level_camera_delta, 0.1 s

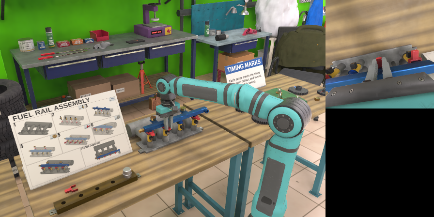R 16 708 1237, 1 100 -2, -83 0 -56, 13. Base. Camera 816, -1 44 90, 100 2 0

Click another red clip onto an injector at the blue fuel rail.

R501500500502500501487 B500500500
